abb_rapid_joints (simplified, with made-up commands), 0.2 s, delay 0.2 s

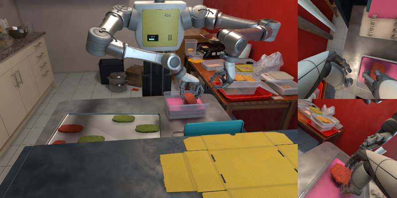R joints 78 31 -93 116 62 -36 18, 460 131 90, 0 2 -100, -6 100 2, 56, tips 13 14 134, 26 86 135, 7 86 135, -11 45 62. L joints 50 72 -51 130 93 -92 118, 462 246 162, -50 -52 -69, -39 -58 72, 16, tips 16 -35 134, 26 -67 135, 6 -67 135, -11 -44 71. Torso joints 840. Base. Camera 1420 -133 614, -87 4 -48, 5 100 -1
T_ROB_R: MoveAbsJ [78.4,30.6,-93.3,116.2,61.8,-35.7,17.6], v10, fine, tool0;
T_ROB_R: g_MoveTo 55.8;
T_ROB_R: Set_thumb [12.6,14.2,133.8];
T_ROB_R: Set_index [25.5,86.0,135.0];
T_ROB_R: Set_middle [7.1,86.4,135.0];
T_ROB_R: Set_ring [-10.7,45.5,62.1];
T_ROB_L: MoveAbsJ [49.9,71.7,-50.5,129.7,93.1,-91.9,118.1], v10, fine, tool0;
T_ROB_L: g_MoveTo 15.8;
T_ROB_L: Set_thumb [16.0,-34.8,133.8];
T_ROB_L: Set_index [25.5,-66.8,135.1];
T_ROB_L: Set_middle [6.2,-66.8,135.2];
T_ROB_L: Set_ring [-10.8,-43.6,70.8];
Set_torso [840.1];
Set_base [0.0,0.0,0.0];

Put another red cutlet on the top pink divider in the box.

T_ROB_R: MoveAbsJ [75.6,29.4,-94.3,114.1,59.2,-34.9,16.9], v60, fine, tool0;
T_ROB_R: g_MoveTo 41.3;
T_ROB_R: Set_thumb [12.6,22.1,134.0];
T_ROB_R: Set_index [25.8,82.4,135.3];
T_ROB_R: Set_middle [6.9,83.2,134.4];
T_ROB_R: Set_ring [-10.7,45.1,62.4];
T_ROB_L: g_MoveTo 16.1;
T_ROB_L: Set_thumb [15.8,-34.9,133.8];
T_ROB_L: Set_index [25.4,-67.5,135.3];
T_ROB_L: Set_middle [6.3,-66.9,135.2];
T_ROB_L: Set_ring [-10.8,-44.1,70.3];
Set_base [-0.1,-0.2,0.0];
